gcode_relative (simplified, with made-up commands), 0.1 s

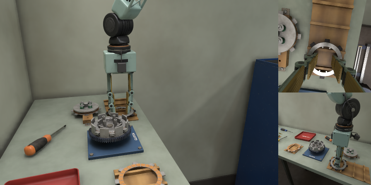R 875 -215 33, 0 0 -100, -77 -64 0, 49. Base. Camera 429 524 395, 42 -85 -32, -90 -44 0

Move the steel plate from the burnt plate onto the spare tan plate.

G91 G1 X0.0 Y0.0 Z2.4 A0.0 B0.0 C0.0 S49.8
